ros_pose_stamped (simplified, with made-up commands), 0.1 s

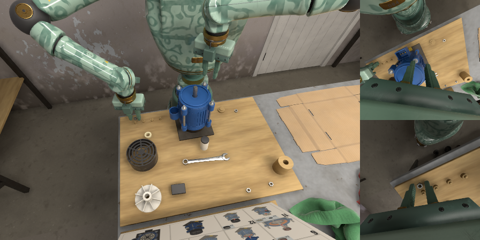R 309 -281 846, 0 1 -100, 11 99 1, 25. L 301 16 1051, 0 0 -100, 52 86 0, 25. Base. Camera 800 -112 1483, -59 2 -81, 7 100 -2
right_pose: {position: {x: 0.3089, y: -0.2813, z: 0.8463}, orientation: {x: -0.055, y: -0.998, z: -0.004, w: 0.001}}
right_gripper: {position: 0.0248}
left_pose: {position: {x: 0.3008, y: 0.0156, z: 1.0508}, orientation: {x: 0.268, y: 0.963, z: 0.000, w: 0.002}}
left_gripper: {position: 0.0255}
base: {forward: 0.0000, left: 0.0000, turn_left: 0.000}

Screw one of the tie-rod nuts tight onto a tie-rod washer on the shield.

right_pose: {position: {x: 0.3088, y: -0.2805, z: 0.8418}, orientation: {x: -0.055, y: -0.998, z: -0.004, w: 0.000}}
left_pose: {position: {x: 0.3002, y: 0.0600, z: 1.0406}, orientation: {x: 0.104, y: 0.995, z: 0.004, w: 0.000}}
base: {forward: 0.0001, left: -0.0001, turn_left: 0.000}
